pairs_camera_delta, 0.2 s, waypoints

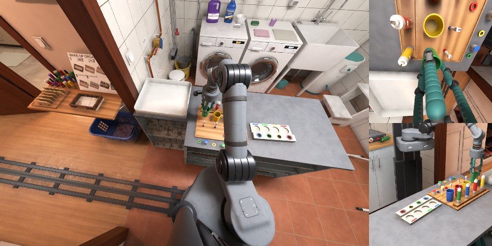R 155 -96 882, 0 50 87, 65 66 -38, 52. Base. Camera 839, 0 -50 -87

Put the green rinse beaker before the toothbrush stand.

position x=+21 y=-12 z=-32 rotation rx=-0.4 ry=+0.1 rz=+0.1 grip=-3 | base forward=+0 left=+0 turn_left=+0.0
